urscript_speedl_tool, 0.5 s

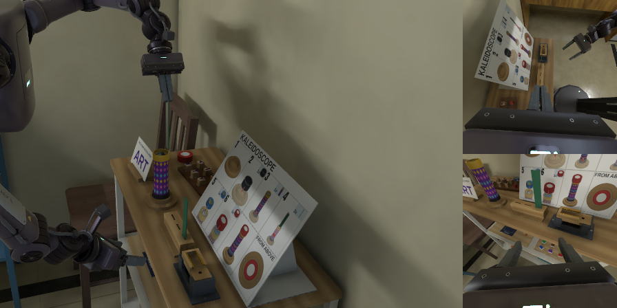R -199 725 918, 51 57 64, 78 0 -63, 76. L -147 451 1256, 22 81 -55, -93 0 -37, 2. Base. Camera 818, 3 44 90, 100 -6 0

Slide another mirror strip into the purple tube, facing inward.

speedl(in_tool([0.001, -0.001, 0.001, 0.00, 0.00, 0.00]), a=5) # right
rq_move(80) # right
speedl(in_tool([-0.098, -0.006, -0.012, 0.00, 0.00, 0.00]), a=5) # left
rq_move(255) # left
set_base([0.000, 0.000, 0.000])
